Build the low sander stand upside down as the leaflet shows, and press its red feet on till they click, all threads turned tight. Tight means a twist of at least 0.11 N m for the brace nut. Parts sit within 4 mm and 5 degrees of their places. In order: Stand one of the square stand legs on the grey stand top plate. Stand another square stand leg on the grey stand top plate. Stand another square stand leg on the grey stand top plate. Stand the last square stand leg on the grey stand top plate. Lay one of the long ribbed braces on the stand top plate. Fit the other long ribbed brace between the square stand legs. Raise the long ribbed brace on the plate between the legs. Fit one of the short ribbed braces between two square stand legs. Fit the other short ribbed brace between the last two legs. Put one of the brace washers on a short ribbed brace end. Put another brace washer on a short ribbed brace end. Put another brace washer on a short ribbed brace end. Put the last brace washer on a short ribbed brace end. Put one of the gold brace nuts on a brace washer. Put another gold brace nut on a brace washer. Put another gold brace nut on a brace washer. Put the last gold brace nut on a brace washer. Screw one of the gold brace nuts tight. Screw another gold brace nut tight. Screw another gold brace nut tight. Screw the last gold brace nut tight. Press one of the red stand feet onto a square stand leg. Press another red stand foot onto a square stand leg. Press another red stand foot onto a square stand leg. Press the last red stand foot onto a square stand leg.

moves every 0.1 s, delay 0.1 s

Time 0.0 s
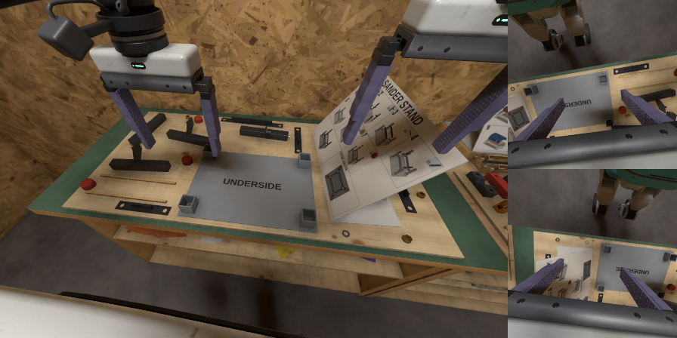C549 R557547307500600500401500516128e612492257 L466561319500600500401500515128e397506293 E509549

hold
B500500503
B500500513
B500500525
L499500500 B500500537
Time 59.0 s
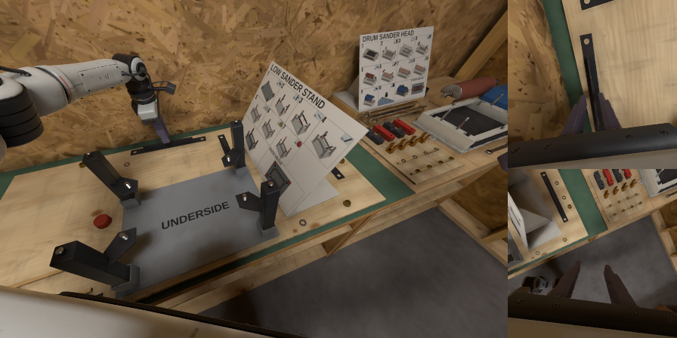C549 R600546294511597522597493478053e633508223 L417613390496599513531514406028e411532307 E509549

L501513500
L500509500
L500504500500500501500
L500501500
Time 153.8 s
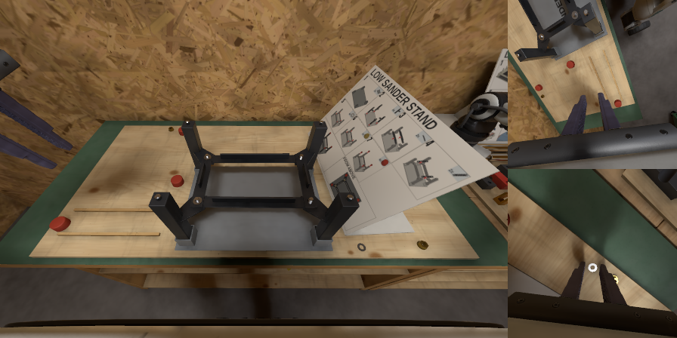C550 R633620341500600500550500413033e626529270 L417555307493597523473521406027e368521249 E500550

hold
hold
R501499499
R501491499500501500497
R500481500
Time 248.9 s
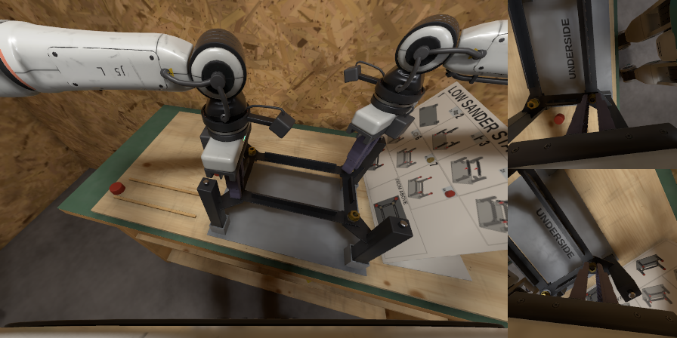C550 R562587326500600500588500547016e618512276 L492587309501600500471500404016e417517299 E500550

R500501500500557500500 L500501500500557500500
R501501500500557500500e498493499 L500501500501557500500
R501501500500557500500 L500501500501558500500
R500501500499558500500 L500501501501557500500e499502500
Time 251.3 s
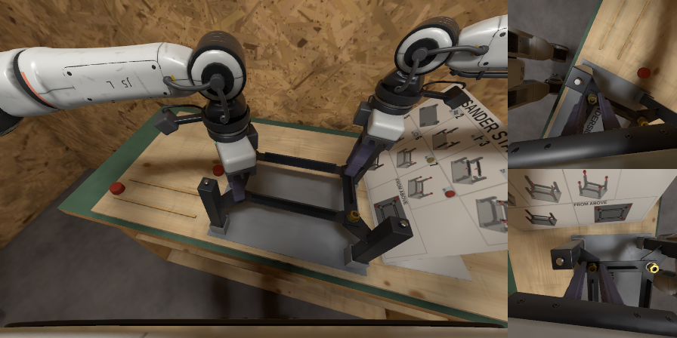C550 R563588326500600500461500408027e615504275 L492588309500600500464500593027e417524300 E500550

R500500500500445500500 L500500500499445501500
R500500500500444500500 L500500500499443500500
R500500500500443500500 L500500500500443500500
R500500500500443500500e502504500 L500500500500443500500
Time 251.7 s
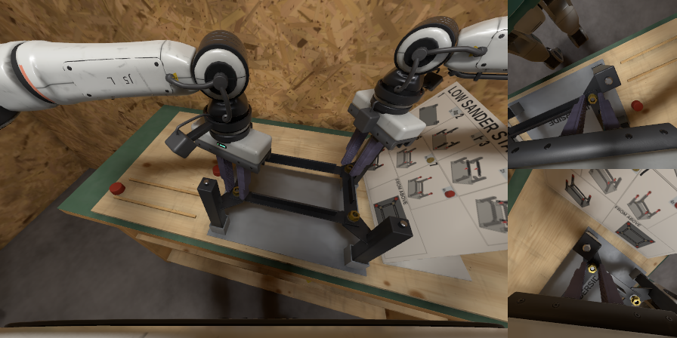C550 R562587326500600500536500407027e616507275 L492588309500600500409500541027e417522300 E500550

R500501500500443500500 L500500500500443500500e501492499
R500500500500443500500 L500500500500443500500
R500500500500444500500 L500500500500444500500
R500500500500444500500 L500500500500444500500
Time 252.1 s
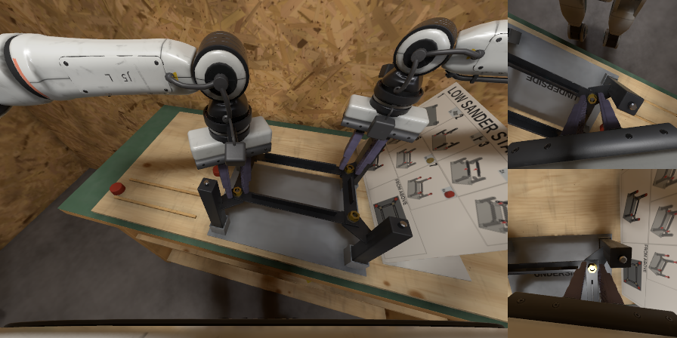C550 R563588326500600500591500458027e617509275 L492588309500600500406500467027e418520299 E500550

R500500500500443500500 L500499501500443500500e500491498
R500500500500443500500e501503500 L500500500500443500500
R500500500500443500500 L500500500500443500500
R500500500500443500500 L500500500500443500500
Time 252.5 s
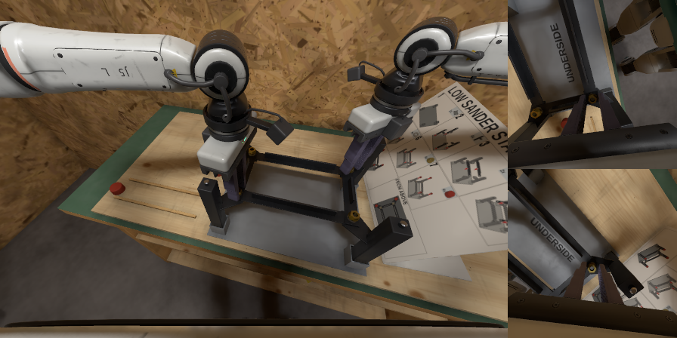C550 R563588326500600500591500542027e618512276 L492588309500600500465500406027e418516299 E500550

R500501500500444500500 L500500500500443500500
R500500500500444500500e501503500 L500500500500444500500
R500500500499443500500 L500500500500444500500
R500500500499443500500 L500500500500443500500e502488497
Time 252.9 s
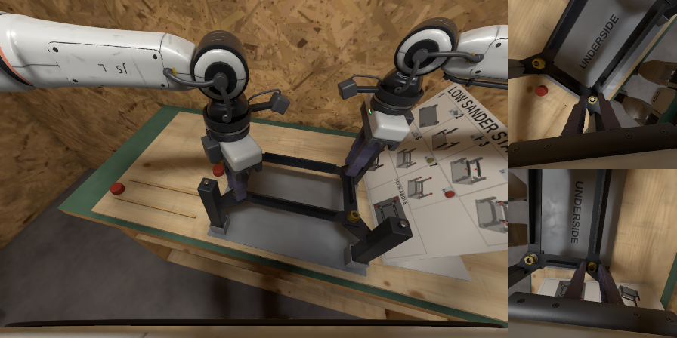C550 R563588326500600500516500599027e618514276 L492588309500600500558500419027e418513298 E500550

R500500500500443500500 L500500500500443500500
R500500500500443500500e501503500 L500500500500443501500
R500500500500443500500 L500500500500443501500
R500500500500443500500 L500500500500444500500
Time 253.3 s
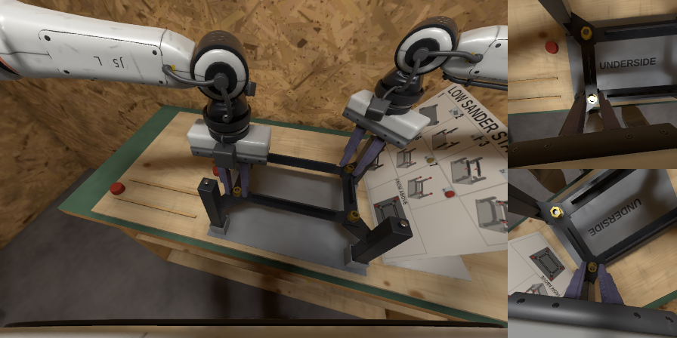C550 R563588326500600500434500575027e619516276 L492588309500600500600500492027e419509297 E500550

R500500500500444500500e500501500 L500500500500444500500
R500500500500448500485 L500499500500447500485
R500500500500467500500 L500500500500467500500
L500500500
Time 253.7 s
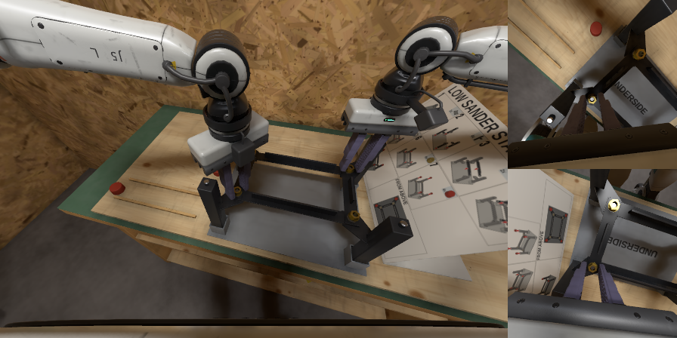C550 R563587326500600500400500501027e619517276 L492587309500600500572500570027e420505296 E500550

L500500500500499500500
R500500500500500500500
hold
R501500500500504500494 L500500500500504500500
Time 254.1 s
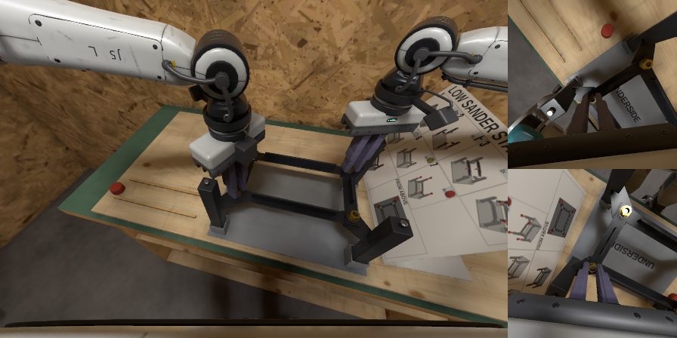C550 R563587326500600500400500490016e619517276 L492587309500600500565500576016e420504296 E500550

R501500500500525500500 L500500500500524500494
R500501500500546500500 L500501500500546500500
R500501500500555500500e499494500 L500501500500555500500e497508502
R500501500500556500500 L500501500500556500500
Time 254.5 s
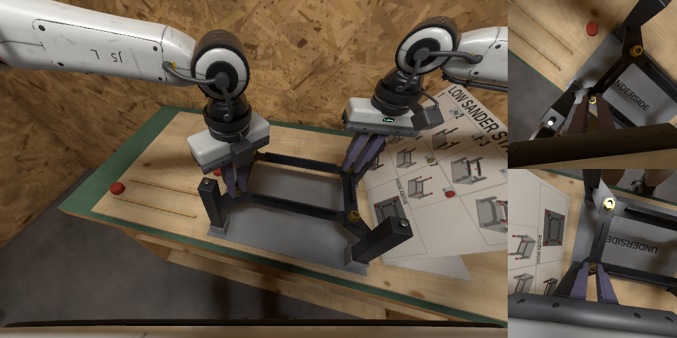C550 R563588326500600500404500527016e619517276 L492587309500600500588500548016e419506296 E500550

R501501500500556500500 L500501500500557500500
R501501500500557500500 L500501500500557500500
R500501500500557500500e498494500 L500501500500557500500
R500501500500557500500 L500501500500557500500
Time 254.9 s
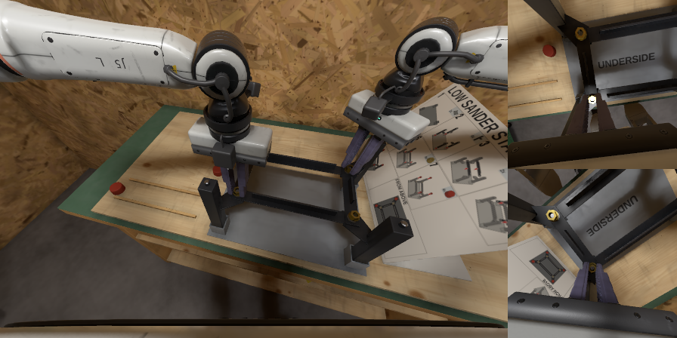C550 R563588326500600500448500586016e619516276 L492588309500600500597500474016e419511298 E500550

R500501500500557500500 L500501500500556500500
R500501500499556500500 L500501500500556500500e498506501
R500501500499556500500 L500501500500557500500
R500501500500557500500e497492500 L500501500500557500500
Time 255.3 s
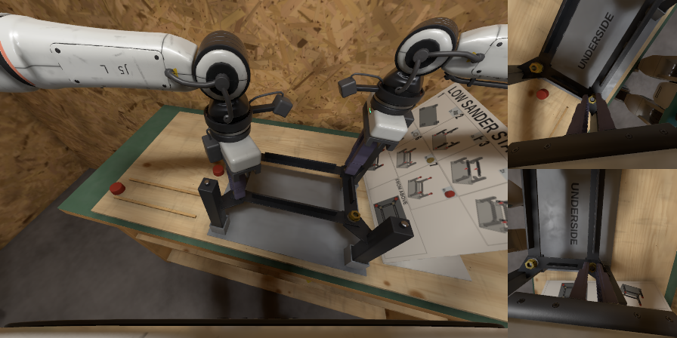C550 R563588326500600500542500591016e618514276 L492588309500600500533500405016e418514299 E500550

R500501500500557500500 L500501500500557500500
R501501500500557500500 L499501501500557500500
R501501501500557500500 L500501501499557500500
R500501501499557500500e497494500 L500501500500557500500e500506502
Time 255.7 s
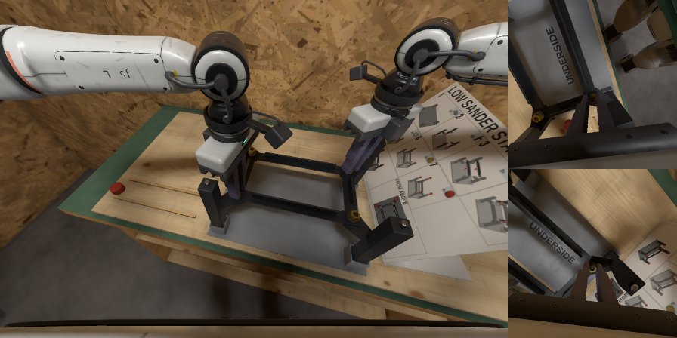C550 R563588326500600500593500536016e618511275 L492588309500600500458500409016e418518299 E500550

R500501500499556500500 L500501500500557500500
R501501500500556499500 L500501500500557500500
R501501500500557499500 L500501500500557500500e501505501
R501501500500557500500 L500501500500557500500
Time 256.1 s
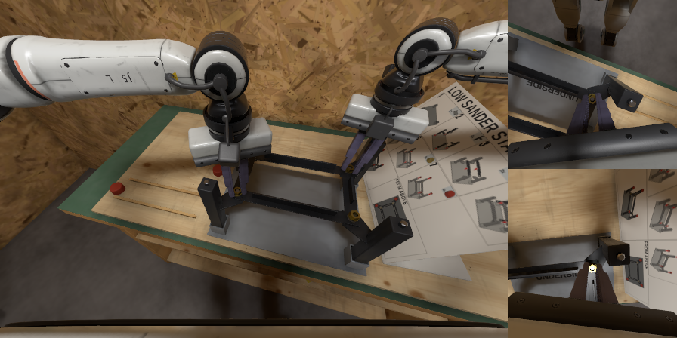C550 R562588326500600500582500443016e617509275 L492588309500600500401500485016e417521300 E500550

R501501500500557500500e496492500 L500501500500557500500
R501501500499557500500 L500501500500556500500
R501501500499557500500 L500501500500556500500
R501501500499553499500 L500501500500553500500e500501500
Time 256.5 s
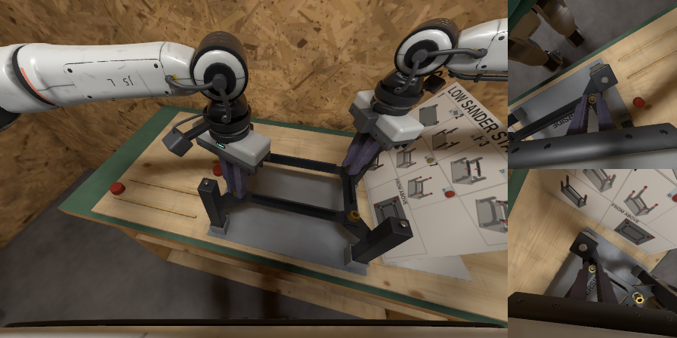C550 R563588326499600500509500400016e616506275 L492588309500600500425500566016e417523300 E500550

R501501500499532499500 L500501500500533500500
R501501500500511500500 L500501500500511500500
hold
hold
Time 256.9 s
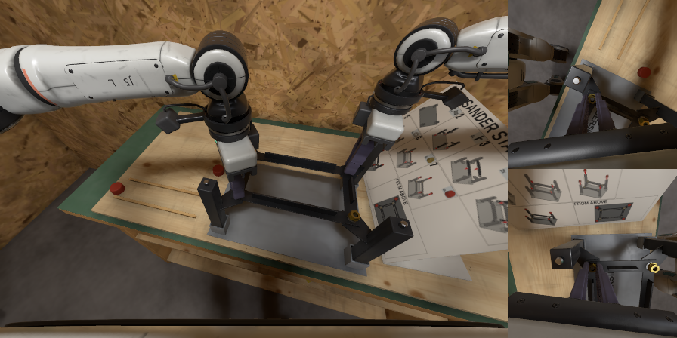C550 R562588326500600500459500409016e615505275 L492588309500600500467500594016e418524300 E500550

R501501500499499500511 L500501500500500500511
hold
hold
hold
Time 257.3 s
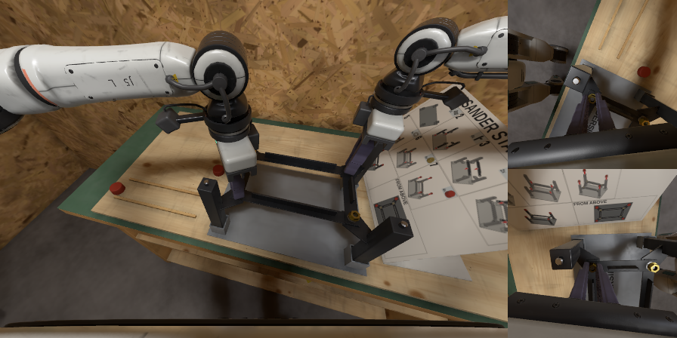C550 R563588326500600500459499409022e615505275 L492588309500600500467500595016e418524300 E500550

hold
hold
R499500500500496500500 L500500500500496500500
R499500500500476499500e499499501 L500500500500475500500
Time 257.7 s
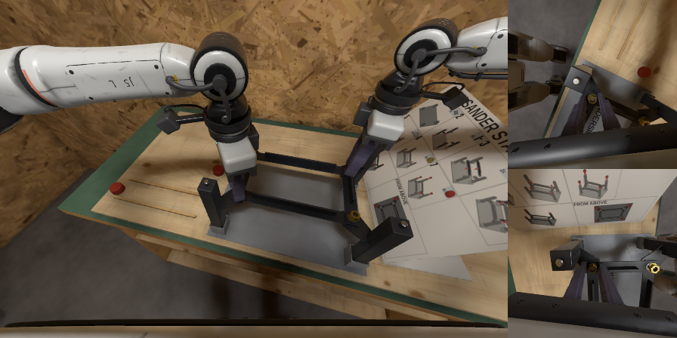C550 R563588326500600499460499408027e615505275 L492588309500600500466500594027e417524300 E500550

R500499500500454499500 L500500501500454500500
R500499500500445500500 L500499500500445500500
R501500501500444500500 L501499500500444500500
R500500500500443500500e502505500 L501500500500443500500
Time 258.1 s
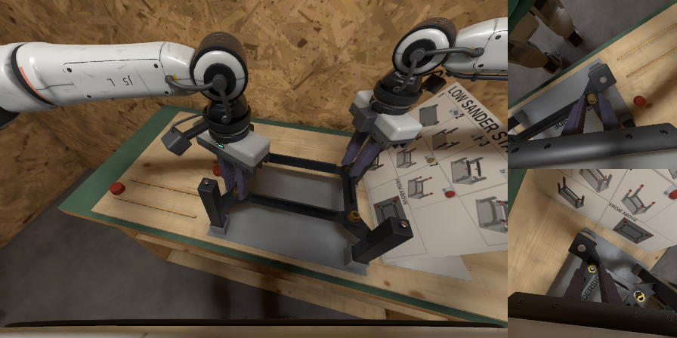C550 R563588326501600499526499404027e616506275 L492588309500600500414500552027e417523300 E500550

R500500500500443501500 L500500500500443500500
R500500500500443500500 L500500500500443500500
R500500500500443500500e501504501 L500500500500443500500e500492499
R500500500499443500500 L500500500500444500500
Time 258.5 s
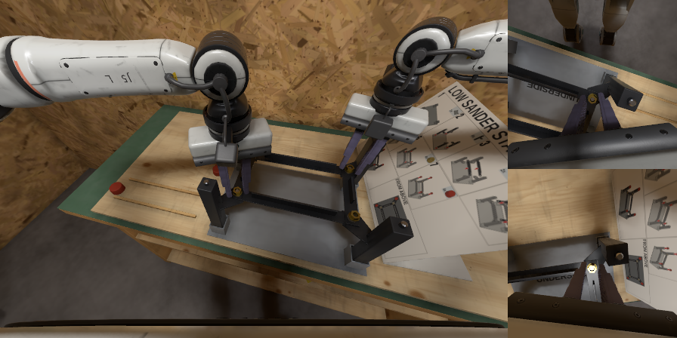C550 R563588326501600500591499459027e617509276 L492588309500600500406500467027e417521300 E500550

R500500500499444500500 L500500500500444500500
R500500500500444500500 L500500500500443500500
R500500500500443501500e502503500 L500500500500443500500e500492498
R500500500500443501500 L500500500500443500500
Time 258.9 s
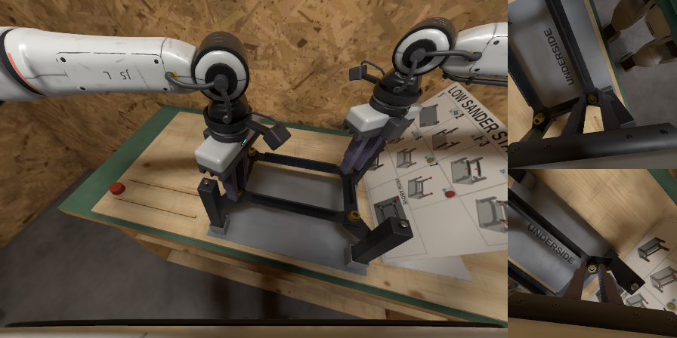C550 R563588326501600500590499543027e617512276 L492588309500600500464500407027e418518299 E500550

R500500501500443500500 L500500500500443500500
R500501500499443500500 L500500500500443500500
R500500500499444500500e500503500 L500500500500444500500e500491498
R500500500500444500500 L500500500500444500500
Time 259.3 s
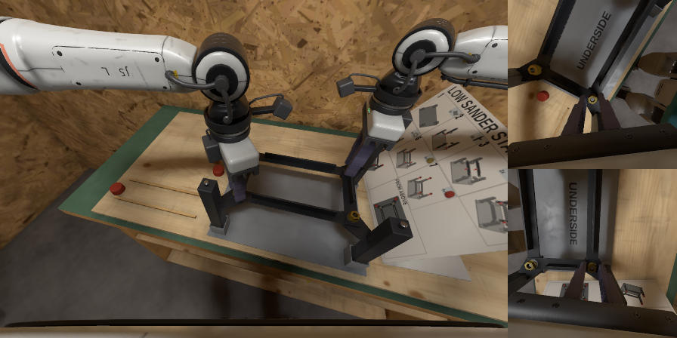C550 R563588326501600499535500594027e618514276 L492588309500600500539500408027e418515299 E500550

R500500500500443500500 L500500500501443500500
R500500500499443500500e501503500 L500500501501443500500
R500500500499443500500 L500500500500443500500
R500500500500443500500 L500499500500443500500e502488497
